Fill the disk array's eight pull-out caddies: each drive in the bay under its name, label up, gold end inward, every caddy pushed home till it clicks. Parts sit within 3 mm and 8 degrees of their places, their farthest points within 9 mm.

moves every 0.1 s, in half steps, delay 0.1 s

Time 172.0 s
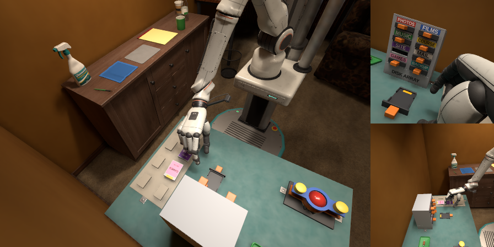C552 R507666339513585448453459422040t521524676i522609678m508562605r486557594l469556584e551535424

R484498505504466500500
R482498505506464501500
R480498504506460501500
R479500505508456502500
R479498507512452504500
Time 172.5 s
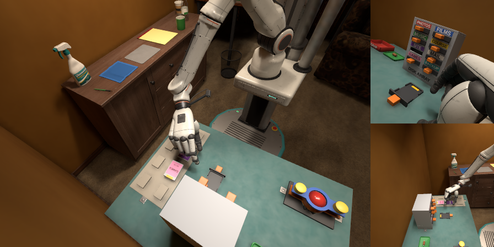C552 R502667341529587460484463408040t521524676i522609678m508562605r486557594l469556584e542541425

R479498505513452504500
R480498504513450506500
R480500504513448506500
R482500505513450509500
R483500503513452509500
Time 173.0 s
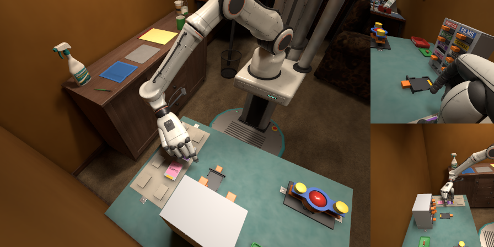C552 R496667344537592490534476409040t521524676i522609678m508562605r486557594l469556584e531557418

R486500502513452511500
R485502504514452513500
R487500505513452515500
R489500504510454516500
R492500503510456516500
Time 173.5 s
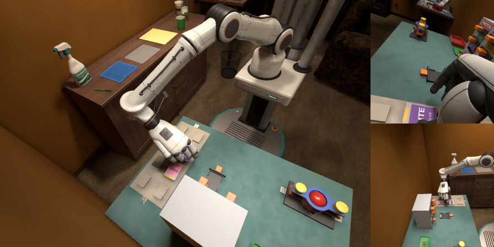C552 R492668346526596513570491429040t521524676i522609678m508562605r486557594l469556584e529569410

R494500504507466512500
R496500503505478509500
R499500502503490504500
R502498501
R502498501500500500500
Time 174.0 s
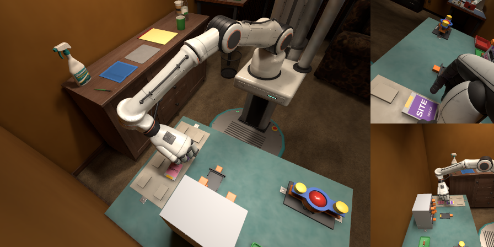C552 R489669347514597522584500446040t521524676i522609678m508562605r486557594l469556584e530575404

hold
R502500501
R505506504
R507514508
R511524510
R511530510
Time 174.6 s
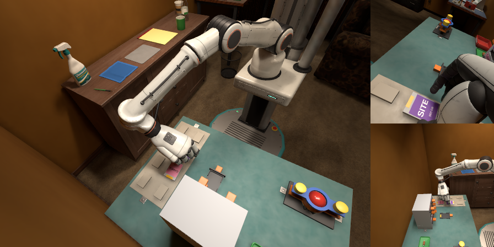C552 R490670347514597522584500446040t521524676i522609678m508562605r486557594l469556584e530575404

R505528507
R503520504497500501500t500504500i500497500
R502510501t500506500i500495500
Ri500495500
Rt500505500i499495500
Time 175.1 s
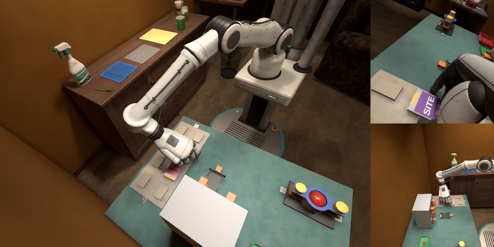C552 R491677349514597521584500446034t521528676i522606678m508562605r486557594l469556584e529575404

Rt500504500i499495500
Rt500504500i500494500
Ri500495499
Rt501510498i501489497m500500497r500501496l501500497
Rt501517497i502483496m501500495r500500496l501501496
Rt501519496i502482496r500500496
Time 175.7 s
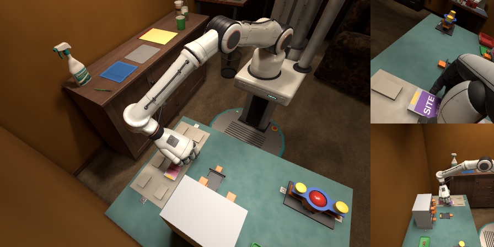C552 R491677348514597521584500446030t521531677i522602678m508561605r486557593l470556584e529575404

R502496501t501519496i502482496m500500495r500500496l501501496
R502482501m500500496r500500496
R502468501501502498500m500500496r500500496l501501497
R503462499496510494500m500500496r500501496l500501497
R506466496490520488500m500500496r500501496l500501497
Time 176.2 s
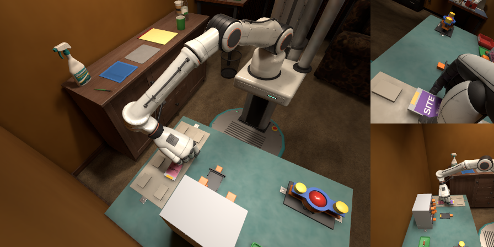C552 R491674348514597521584500446028t521532676i522601678m509562597r486557586l470557578e530574404

R510478494485528481500m500500496r499501496l500501497
R512488490478536476500m500501496r499501496l500501497
R513496491477540475500
R515498492474542476500
R518498491472542480500m500502498r500502499
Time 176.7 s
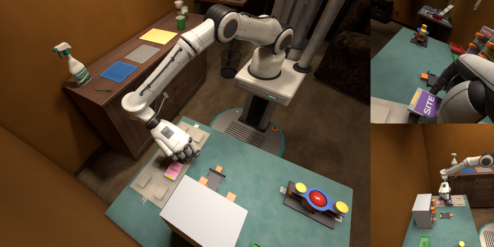C552 R495668345533594501565478427029t521532676i521601678m509562591r486559581l469559573e528568412

R518498491471542481500
R521496490473544487500
R522498491476546490500
R523498489482548496500
R523500489488550496500
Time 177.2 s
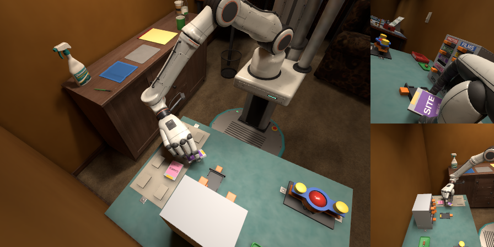C552 R500667340539584463527451417030t521532676i521601678m509564589r486560580l469559573e529558421

R524500487492550498500
R526500488496552500500
R524500487500548500500
R521500488503544499500
R520498487504542500500
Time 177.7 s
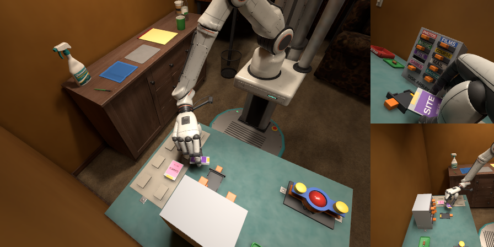C552 R505668335515581444482446418030t521532676i521601678m509564589r486560580l469559573e542543422

R520498487504540500500
R517498488505536498500
R514498489505534498500
R514498489505532498500
R514498489504532497500
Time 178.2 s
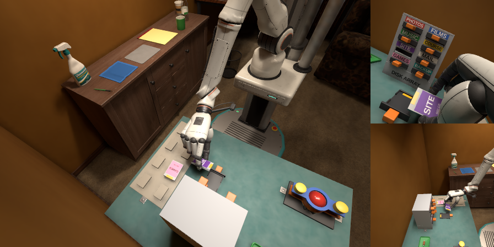C552 R508668332498584446455451425030t521532676i521601678m509564589r486560580l469559573e552537419

R512496488504532495500
R512496488506530496500
R512498488506530496500
R510498489504530495500
R510498489504530495500
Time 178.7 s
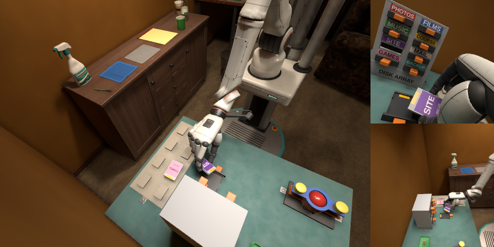C552 R510669330486587453431457441030t521532676i521601678m509564589r486560580l469559573e565533413

R510496489505528494500
R510496489505528494500
R507498490503528495500
R507498490503526495500
R507498490504526493500
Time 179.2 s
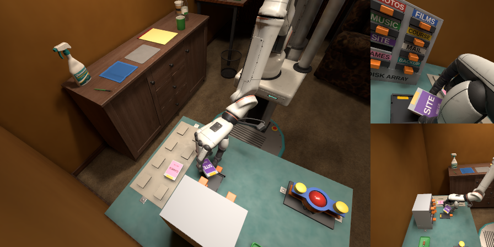C552 R512669328480590460417463458030t521532676i521601678m509564589r486560580l469559573e572532410

R507496490504526493500
R506498492504526493500
R505498494504526493500
R506498492502526492500
R506500492503526490500
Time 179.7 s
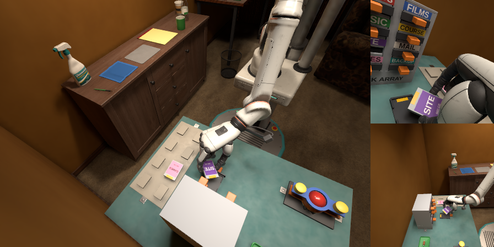C552 R514669326478592468407471479030t521532676i521601678m509564589r486560580l469559573e578532407

R505500494503528490500
R505498494501528489500
R505498494501528489500
R506500492499530488500
R506500492499532488500
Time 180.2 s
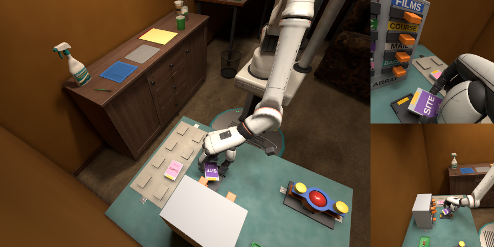C552 R516670324480595474402480504030t521532676i521601678m509564589r486560580l469559573e581534403

R505500494498536486500
R507500495498536486500
R508500493496538485500
R506500492495540484500
R505502494495530488500
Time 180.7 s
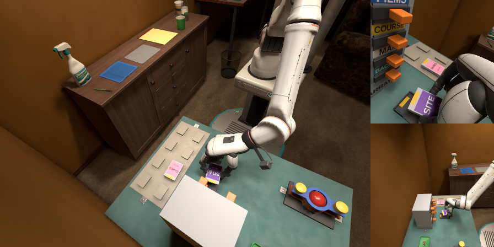C552 R519671321485596478409495540030t521532676i521601678m509564589r486560580l469559573e581539396

R504500497497520492500
R502498501500510496500
hold
hold
R491506496498500499500
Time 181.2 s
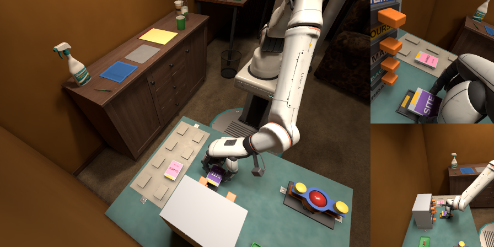C552 R519671320486597478415500552030t521532676i521601678m509564589r486560580l469559573e581540395

R485516486
R483524485
R488524488498500499500
R495520496
R498512499t501514497i501486498
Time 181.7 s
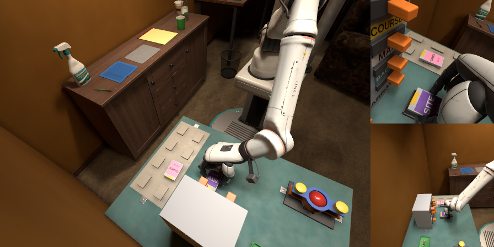C552 R516676317487597477415501552030t521532676i521601678m509564589r486560580l469559573e578544391

R499506502500500500500t500505499i500495499
Rt500499500i500501500
Rt500499500
Rt500499500i500502500
R501498503t500498500i500503500
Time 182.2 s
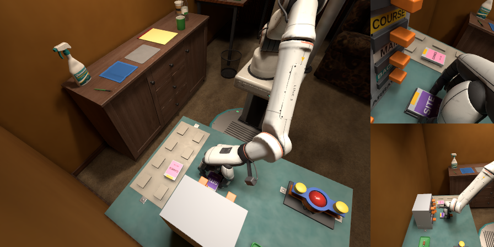C552 R516678316487597477415501552033t521530677i521602678m509564589r486560580l469559573e578546390

Rt500497500i500505500
Rt500497500
Ri500504500
hold
R499496502
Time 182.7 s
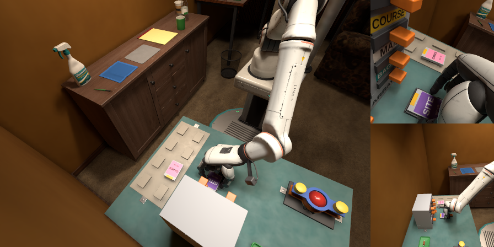C552 R516678316487597477415501552039t521526676i521608678m509564589r486560580l469559573e578546390

R499484502
R500470504t500503500i500498500m500497517r500497514l500496512
R507466517495500502500t500506500i500492500
R516474530490500506500i500489500l500498510
R525486544484500510500t500505500i500490500l501500503
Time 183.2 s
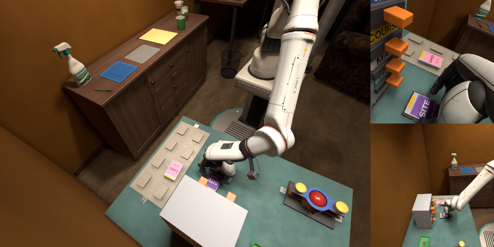C552 R517673318486596475415501552031t521530676i521604678m509561604r486557592l469555583e579542393

R532498553480500513500t500504500i500496500
R533506556480502514500i500497500
R530506553482502514500t501503500
R522504537487500509500t501503499i501496499m500501499r500500499l500500499
R513500524491500505500t500501500i500499500m500501500r499500500l500501500
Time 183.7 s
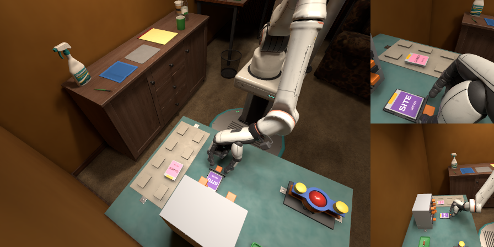C552 R525672331475587458415500552022t521536676i522596678m509561605r486557594l470555585e586534402

R505500512t500503500i500497500r500500499l500500499
R502500505t501509498i501491498m500500497r500500497l501501497
Rt500500501i499500500m499500501r500500501l501500500
Rt500498501i499503501r500500501
R499500502t499495501
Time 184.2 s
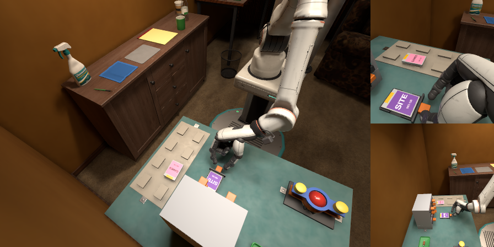C552 R526673332474586457415500552016t522540676i522592677m509562604r486557593l470556583e586533402

R496508498l500500501
R493518492
R493524492
R496522494499500502500
R498514499
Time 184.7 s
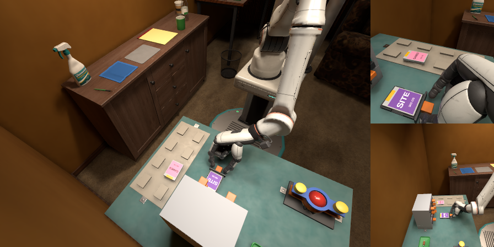C552 R525677330474587457415500552021t521537676i522596678m508562606r486557594l470556585e585536399

Ri501500500
hold
Rt500502501i501496500
Rt500504501i500495500
Rt500505500i500495500
Rt500507500i500494500
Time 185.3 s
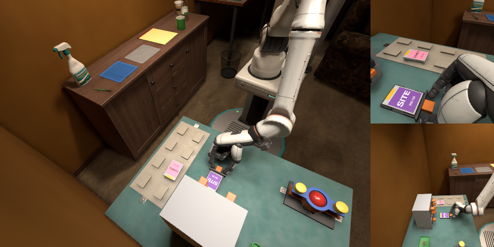C552 R525678330474586457415500552017t522539677i523592678m508562606r486557594l470556585e585537397

Rt499507500i500494500
Rt499505500i500494500
Rt499507499i500494499
Rt499507498i500494498m500500499
Rt500516495i501486495m500500496r500500497l500500497
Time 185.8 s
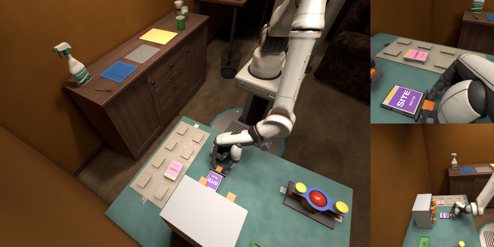C552 R525678330474586457415500552008t522544677i523586679m508562606r486557594l470556585e585537397

Rt501524492i503478492m501499495r500500496l501500496
R499496502t501527491i504476491m500500495r500500496l501501496
R499484502499500502500t501523492i504478492m500500495r500500496l501501496
R503468499494498504500t501515496i503485496m500500496r500500496l501501496
R515452492491492505500t501511497i502489497m500500496r500501496
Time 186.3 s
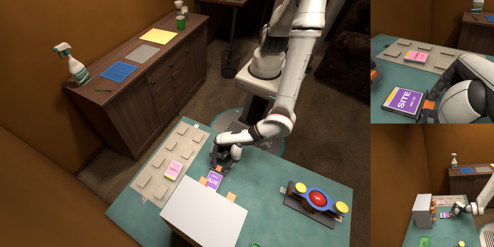C552 R525676330473586456415500552006t522546677i523585678m509562599r486557588l470557579e585537398

R527440482491486505500m500500496r500501496l500501497
R537430469494480504500t501513497i501486496m500500496r500501496l500501497
R544430461494476504500t502515496i502484495m500500496r500501496l500501497
R535438455495478502500t502518495i502482494m500500496r499501497l500501497
R522450455496482500500t502521494i503480493m500501496r499501497
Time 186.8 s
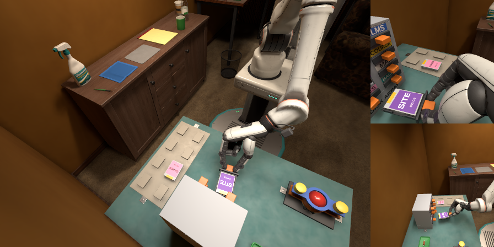C552 R534659321478582447407499537007t521546677i522585679m509562593r486558582l470558574e590529409

R506468461497490501500t503524492i504477491m500501497r499502498l500501498
R495482469t503526491i504475490m500501498
R495492484498498499500r500502499
hold
hold
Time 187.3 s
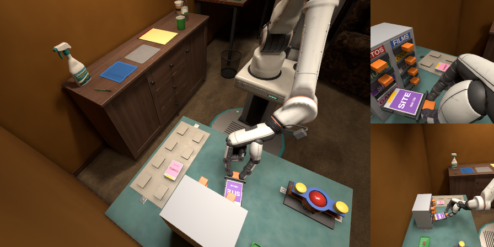C552 R535654313482581445405500531007t522546677i522585678m509564589r486560580l469559572e591527410

hold
R490496488497502501500
R482494478
R485496481499508502500
R492496489499514502500
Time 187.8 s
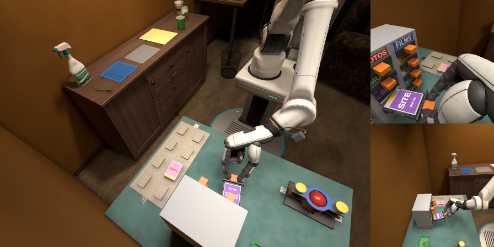C552 R532653309479581444406499534007t522546677i522585678m509564589r486561579l469559572e590529408

R498496490500518500500
R497496487500520500500
R499498479498520499500
R502498470498518499500
R498498459500518500500
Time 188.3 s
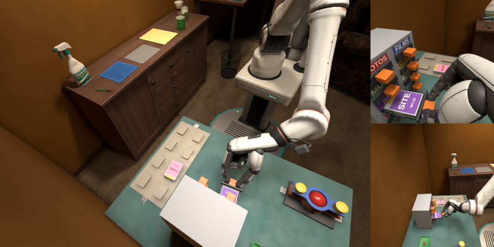C552 R531653304470580449413500550007t521546677i522585678m509564589r486561579l469559572e591534400

R491498451499516502500
R478500445499510502500
R467500444
R468498455
R478496472
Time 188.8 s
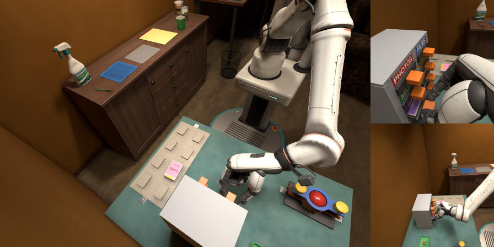C552 R525654290466581452418499557007t521546677i522585678m509564589r486561579l469559572e589544389

R486494480
R488496483
R486496482
R485496481
R485496481
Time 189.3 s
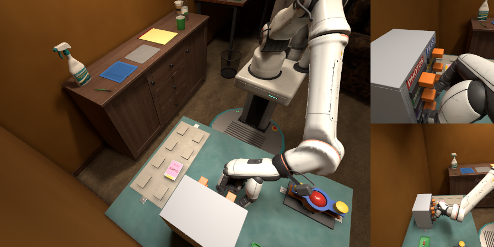C552 R524654287466581452418499557007t519547676i522586678m509564589r486561579l469559572e588546387

R486496482
R491496491
R496498500t503519495i503481494
R497498501t501506498i501493498
Rt499500500i500501500
